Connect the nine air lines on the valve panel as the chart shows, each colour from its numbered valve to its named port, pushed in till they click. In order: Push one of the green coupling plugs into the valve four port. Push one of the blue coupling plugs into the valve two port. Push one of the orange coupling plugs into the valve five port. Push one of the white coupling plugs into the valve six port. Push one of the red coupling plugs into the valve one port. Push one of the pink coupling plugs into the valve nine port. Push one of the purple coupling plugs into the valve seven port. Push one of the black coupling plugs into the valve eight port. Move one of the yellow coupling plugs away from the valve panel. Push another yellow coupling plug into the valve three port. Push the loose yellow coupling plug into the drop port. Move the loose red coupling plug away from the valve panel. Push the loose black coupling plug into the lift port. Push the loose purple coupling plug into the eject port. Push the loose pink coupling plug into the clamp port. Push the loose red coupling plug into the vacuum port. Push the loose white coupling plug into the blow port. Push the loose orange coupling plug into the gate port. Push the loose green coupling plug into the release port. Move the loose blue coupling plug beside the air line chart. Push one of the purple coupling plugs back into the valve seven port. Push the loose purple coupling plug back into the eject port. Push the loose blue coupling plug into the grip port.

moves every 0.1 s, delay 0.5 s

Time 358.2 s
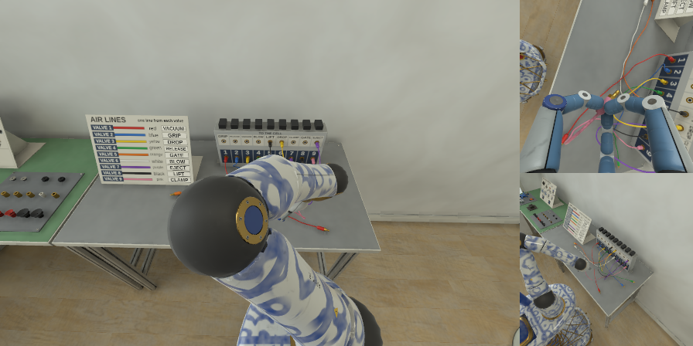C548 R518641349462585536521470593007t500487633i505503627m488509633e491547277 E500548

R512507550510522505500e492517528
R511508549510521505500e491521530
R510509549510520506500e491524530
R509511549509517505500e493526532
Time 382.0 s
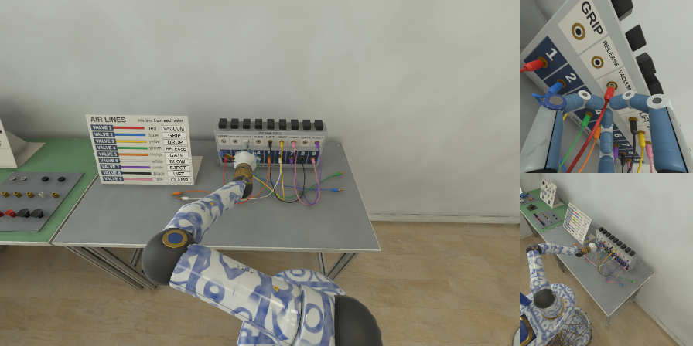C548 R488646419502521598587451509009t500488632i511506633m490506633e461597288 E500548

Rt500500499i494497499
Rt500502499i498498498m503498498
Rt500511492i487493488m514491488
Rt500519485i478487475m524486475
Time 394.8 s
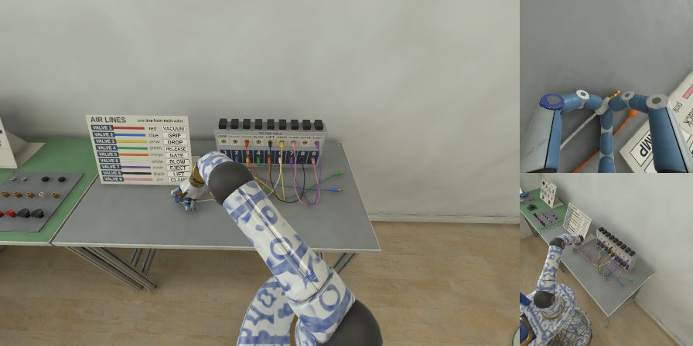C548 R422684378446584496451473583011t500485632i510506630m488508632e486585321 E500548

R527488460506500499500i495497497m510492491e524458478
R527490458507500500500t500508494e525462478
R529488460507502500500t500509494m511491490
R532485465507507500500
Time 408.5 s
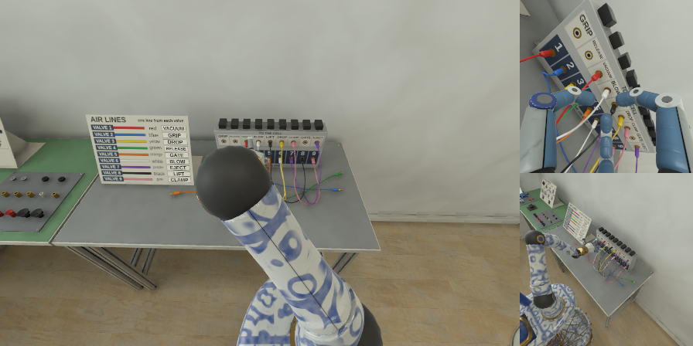C548 R492635404493531595581446523032t500475633i520512633m480512633e493553295 E500548

R461501492485478493500
R461501493486477494500
R459501494487476495500e546516550
R458504494487474497500e536527551
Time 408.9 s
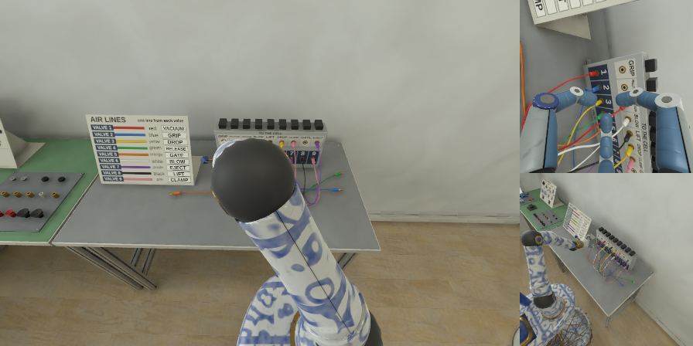C548 R470638398474555579558444558030t500477633i520512633m480511633e499547291 E500548

R454512492488472497500e522539553
R453521493489472498500
R457530494491474499500
R463539494493478500500
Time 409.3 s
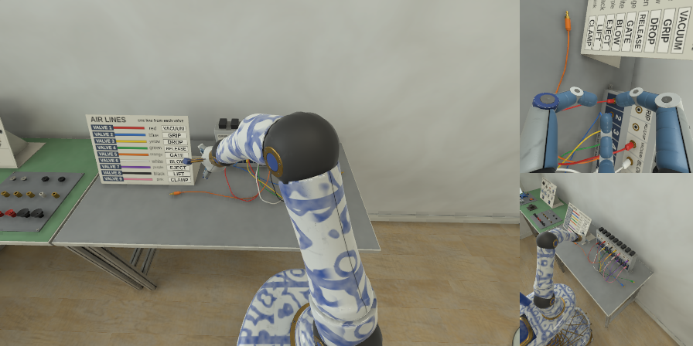C548 R453641394461574555530453583030t500477633i520512633m480511633e515546304 E500548

R473544495495484501500
R483543497497490501500
R493535498
R499525500
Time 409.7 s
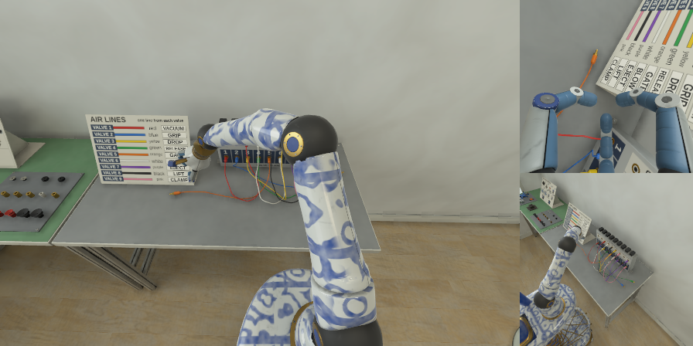C548 R434647389450583525493467594030t500477633i520512633m480511633e522560324 E500548

hold
R500503500
hold
hold
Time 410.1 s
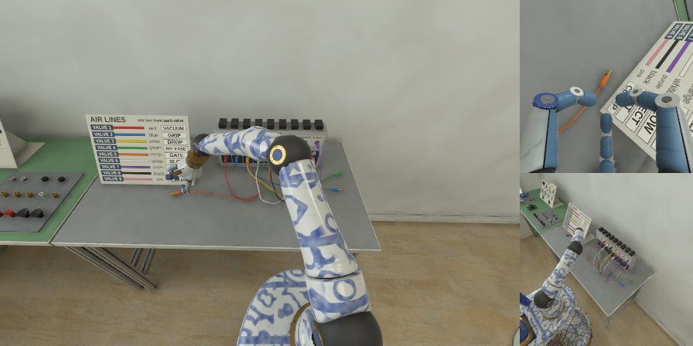C548 R424665387447584508473474593030t500477633i520512633m480511633e517580335 E500548

R492505501
R484511503
R479516503
R478517503
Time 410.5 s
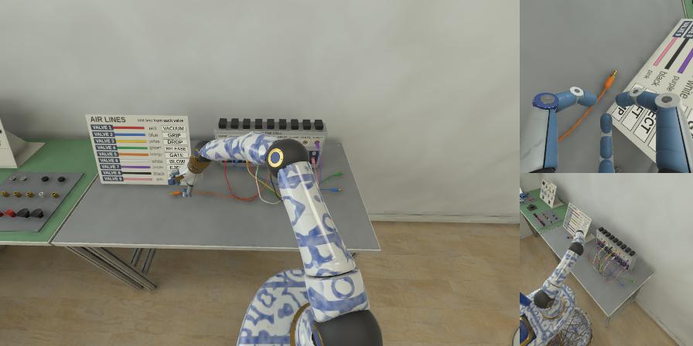C548 R424669387446584509473473592030t500477633i520512633m480511633e517583337 E500548

R480519503
R484521503
R490519502501500501500
R495516500
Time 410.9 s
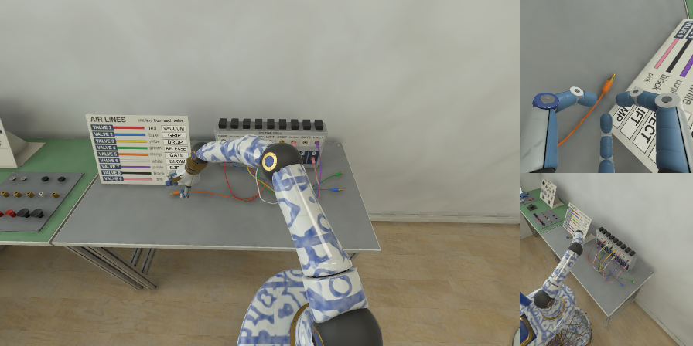C548 R419672388447584509473473593030t500477633i520512633m480511633e514586337 E500548

R498509500
hold
R500501500
hold
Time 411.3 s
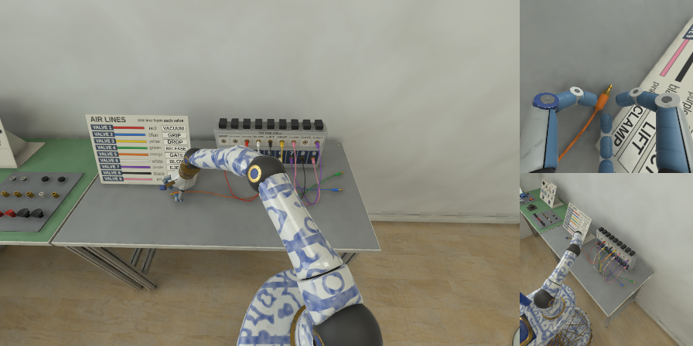C548 R412681389447584508473474593030t500477633i520512633m480511633e505596337 E500548

Rt500502500i497498500m503498500
Rt500508500i493496500m507496500
R500501501t500504500i497498500m503498500
R500501501t500503498i496497497m504497497
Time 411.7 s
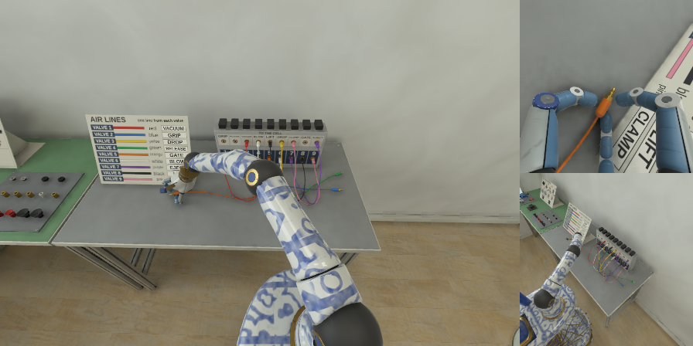C548 R411684389446584509473473592030t500477633i520512633m480511633e504600337 E500548

Rt500505497i493495495m508496495
Rt500506496i491495494m509495494
Rt500504498i495497497m505497497
R500500501i499500501m503496499
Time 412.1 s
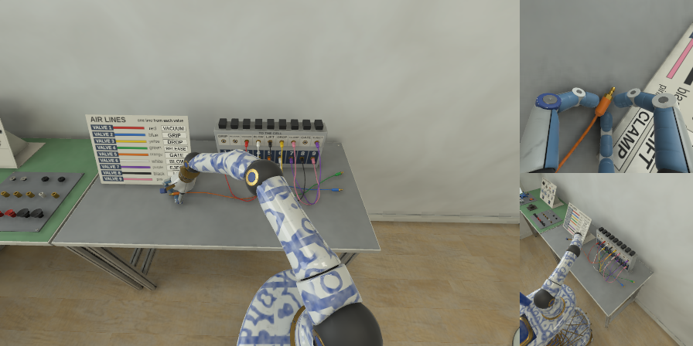C548 R411684389446584509473473592021t500482633i516509633m484509633e504600337 E500548

R501500502t500504498m502496499
Rm503495498
Rt500505498i500500502
hold
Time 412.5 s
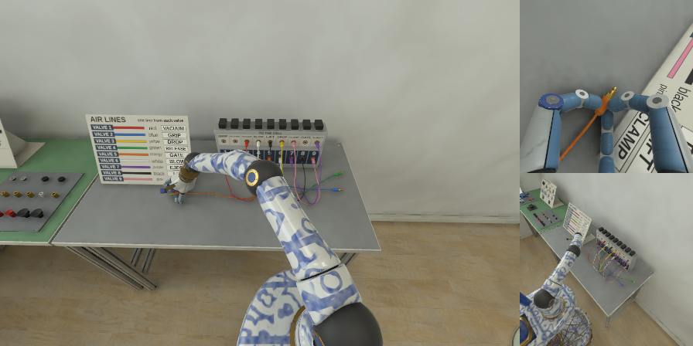C548 R411684389446584509473473592010t500484631i509505628m489508630e504600337 E500548

Rt500506497m504494496
Ri499499500m504493495
Rt500507496i498499500m505492495
R501499500t500509494i496498499m507491493
